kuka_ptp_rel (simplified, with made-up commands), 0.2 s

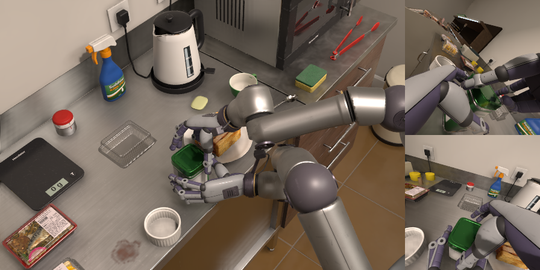R joints -34 47 77 -43 31 70, 644 102 111, 2 37 -93, 100 -4 0, 101, tips 17 -8 137, 28 110 138, 5 110 138, -11 31 89. L joints -30 53 97 66 -80 40, 641 111 71, 98 -6 -18, -6 -100 0, 98, tips 17 5 137, 28 -108 138, 5 -109 138, -17 -110 134. Camera 71 630 1045, 48 -48 -74, -73 -68 -3

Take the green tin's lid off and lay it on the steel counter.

R: PTP_REL {A1 0.01, A2 0.02, A3 0.08, A4 -0.10, A5 -0.08, A6 0.11}
L: PTP_REL {A1 0.06, A2 0.11, A3 -0.28, A4 -0.02, A5 0.09, A6 -0.15}
L: GRIP(97.9)
